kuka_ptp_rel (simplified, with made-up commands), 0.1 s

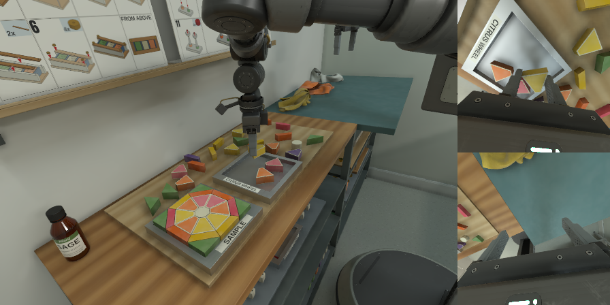R joints 127 27 -121 96 -75 31 154, 545 -252 274, 0 0 -100, 0 -100 0, 110. L joints 111 53 -127 113 -66 4 12, 461 388 85, 0 0 -100, 70 -71 0, 46. Torso joints 731. Base. Camera -9 827 420, 71 -52 -47, -63 -77 -10

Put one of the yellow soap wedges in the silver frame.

L: PTP_REL {A1 -0.76, A2 2.32, A3 1.38, A4 -1.18, A5 -1.39, A6 -0.12, A7 -5.35}
L: GRIP(43.4)
